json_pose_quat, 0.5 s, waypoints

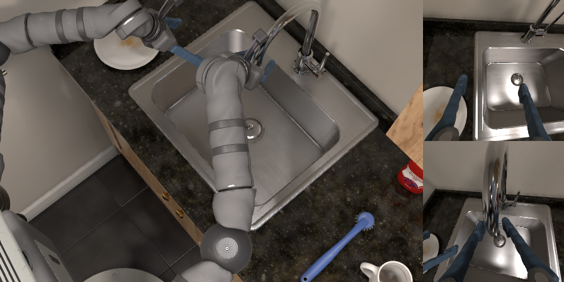R 736 185 1145, 63 25 -74, 36 -93 0, 42. L 659 379 1051, 54 -8 -84, -13 -99 1, 124. Camera 265 -306 2320, 20 31 -93, 81 -59 -2
{"right": {"position": [0.736, 0.185, 1.145], "rotation": [0.067, -0.915, -0.173, -0.358], "gripper": 0.042}, "left": {"position": [0.659, 0.379, 1.051], "rotation": [0.022, 0.956, -0.060, 0.286], "gripper": 0.124}}

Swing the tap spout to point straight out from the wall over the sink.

{"right": {"position": [0.682, 0.158, 1.138], "rotation": [0.071, -0.916, -0.179, -0.351], "gripper": 0.095}}
